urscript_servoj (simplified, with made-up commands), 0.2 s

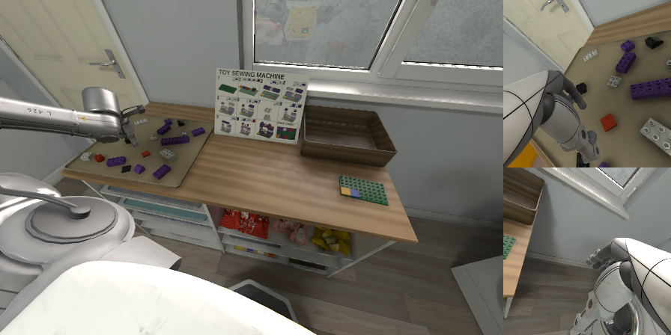R joints 36 124 -37 117 -84 48 -140, 463 -469 248, 0 0 -100, 97 -26 0, 104, tips 9 -10 133, 25 112 135, 7 113 135, -11 113 131. L joints 52 118 -87 122 49 -54 107, 421 683 97, -1 0 -100, -45 -89 1, 25, tips 15 -22 122, 17 -79 124, 7 -47 80, -10 -44 71. Torso joints 636. Base. Head 24 48. Camera 124 33 533, 61 27 -74, 41 -91 0
right: servoj([0.6307, 2.1701, -0.6528, 2.0497, -1.4683, 0.8376, -2.4507])
right: rq_move(0)
right: set_thumb([0.009, -0.010, 0.133])
right: set_index([0.025, 0.112, 0.135])
right: set_middle([0.007, 0.113, 0.135])
right: set_ring([-0.011, 0.113, 0.131])
left: servoj([0.9020, 2.0513, -1.5129, 2.1377, 0.8545, -0.9397, 1.8696])
left: rq_move(193)
left: set_thumb([0.015, -0.022, 0.122])
left: set_index([0.017, -0.079, 0.124])
left: set_middle([0.007, -0.047, 0.080])
left: set_ring([-0.010, -0.044, 0.071])
set_torso([0.636])
set_base([0.000, 0.000, 0.0000])
set_head([0.4180, 0.8372])

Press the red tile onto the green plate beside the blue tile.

left: servoj([0.8881, 2.0507, -1.5285, 2.1159, 0.8357, -0.9075, 1.8745])
left: rq_move(192)
left: set_thumb([0.015, -0.021, 0.122])
left: set_index([0.017, -0.079, 0.123])
left: set_ring([-0.010, -0.044, 0.072])
